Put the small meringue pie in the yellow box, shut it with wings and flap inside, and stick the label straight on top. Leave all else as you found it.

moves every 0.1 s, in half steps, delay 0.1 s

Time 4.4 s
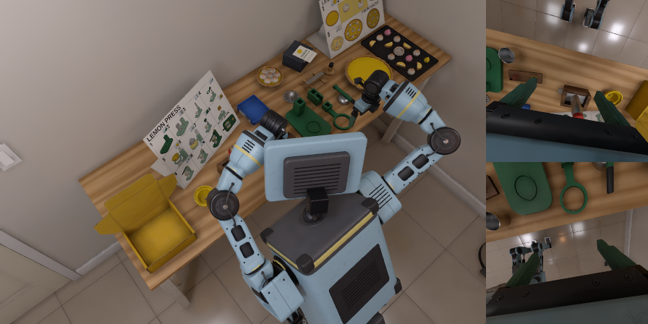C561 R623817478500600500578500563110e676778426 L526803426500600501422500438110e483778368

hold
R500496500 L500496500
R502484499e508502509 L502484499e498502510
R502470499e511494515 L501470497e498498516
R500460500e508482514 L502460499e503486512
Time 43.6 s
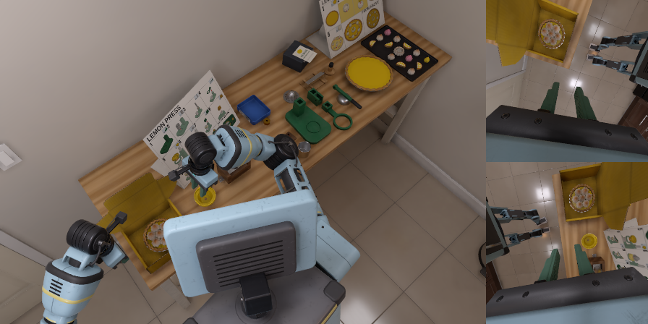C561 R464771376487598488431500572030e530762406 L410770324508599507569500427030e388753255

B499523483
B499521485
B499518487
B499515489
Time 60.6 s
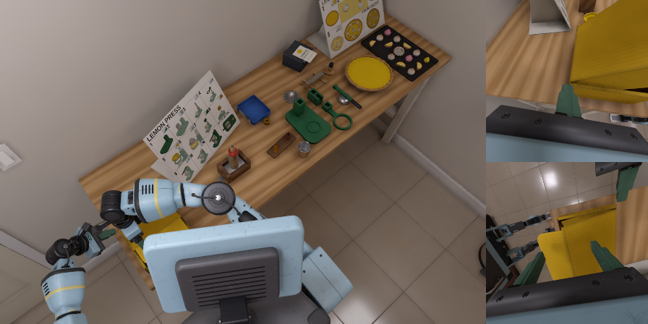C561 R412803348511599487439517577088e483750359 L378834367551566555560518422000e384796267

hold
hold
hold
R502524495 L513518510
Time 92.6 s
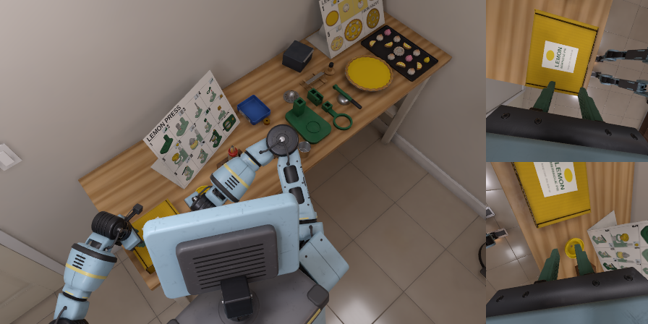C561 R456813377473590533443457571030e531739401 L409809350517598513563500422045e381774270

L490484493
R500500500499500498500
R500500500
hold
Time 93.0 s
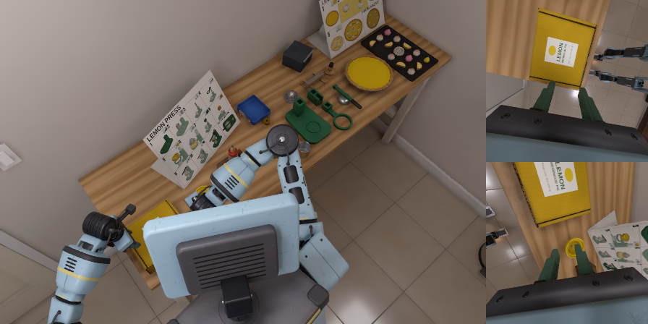C561 R456813377474591533443458571030e531739401 L407805348517598513563500422045e379771268

hold
hold
L501502502
L502502504
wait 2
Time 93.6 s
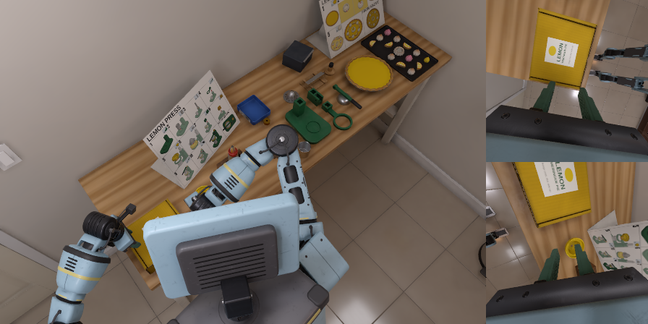C561 R456813377474591533443458571030e530739401 L407805348517598513563500422045e380771268

hold
hold
hold
hold
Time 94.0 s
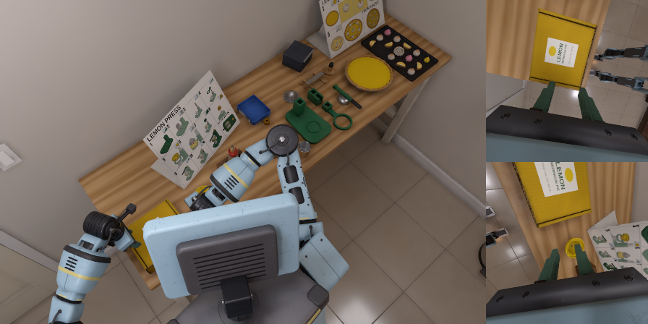C561 R456813377474591533443458571030e530739401 L407805348517598513562500422045e380771268

hold
hold
hold
hold
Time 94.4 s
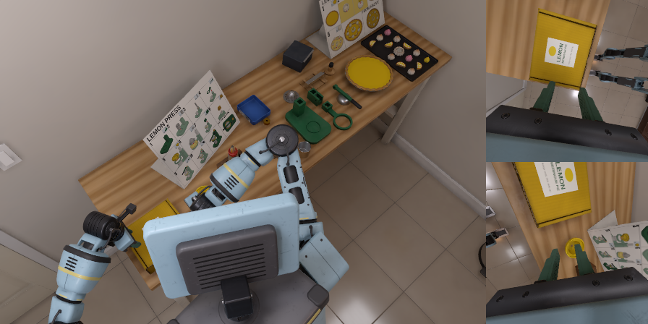C561 R456813377474591533443458571030e530739401 L407805348517598513562500422045e380771268

done
